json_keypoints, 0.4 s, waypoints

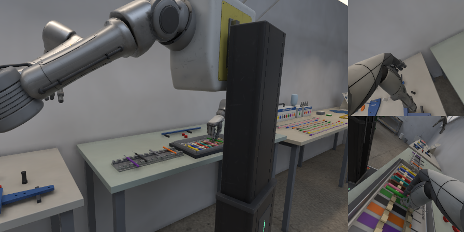R 265 -454 892, -2 9 -100, 24 97 8, 0, tips 17 39 135, 18 61 136, 7 47 72, -11 45 64. L 502 335 1175, 0 0 -100, -100 0 0, 104, tips 9 10 133, 25 -112 135, 6 -113 135, -11 -113 131. Base. Camera -341 658 1261, 63 -75 -18, -77 -64 2
{"right": {"points": [268.2, -465.4, 1011.1, 262.9, -464.1, 890.8, 267.7, -444.8, 892.4], "thumb": [16.5, 38.7, 134.7], "index": [17.5, 60.6, 135.9], "middle": [6.8, 47.2, 71.9], "ring": [-10.6, 44.5, 64.0]}, "left": {"points": [501.8, 335.1, 1294.8, 439.7, 335.1, 1174.9, 563.4, 335.2, 1174.7], "thumb": [8.8, 9.9, 133.1], "index": [24.9, -112.5, 134.8], "middle": [6.5, -112.6, 135.3], "ring": [-11.4, -113.3, 131.3]}, "base": [0.0, 0.0, 0.000]}

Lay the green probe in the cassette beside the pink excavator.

{"right": {"points": [266.6, -464.6, 1007.4, 261.6, -463.8, 887.1, 266.5, -444.5, 888.7], "thumb": [17.5, 44.6, 133.0], "index": [18.4, 54.5, 133.9], "middle": [6.7, 47.1, 71.6], "ring": [-10.6, 44.6, 64.0]}, "left": {"points": [500.6, 335.8, 1294.7, 438.6, 335.7, 1174.8, 562.3, 335.7, 1174.6]}, "base": [0.0, 0.1, 0.000]}
